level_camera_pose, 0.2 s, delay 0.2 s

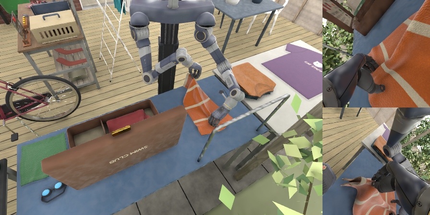R 251 831 937, 9 99 -11, 89 -3 45, 0, tips 15 39 125, 22 53 126, 4 52 126, -13 47 122, -28 49 109. L 390 988 651, 3 99 -14, 89 3 45, 54, tips 15 -5 124, 21 -78 126, 4 -71 125, -13 -71 122, -28 -71 109. Base. Camera 1806, 2 79 61, 100 -2 0
R563708484509599489589497545000t500500500i500500500m500500500r500500500l500500500 L597747413503599486589503545054t500500500i500500500m500500500r500500500l500500500 B500500500

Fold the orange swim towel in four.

Rt506544474i497473486m501485492l500501500 L597748413503599486589504545046t501500500i500509500m500509500r500508500l500508500
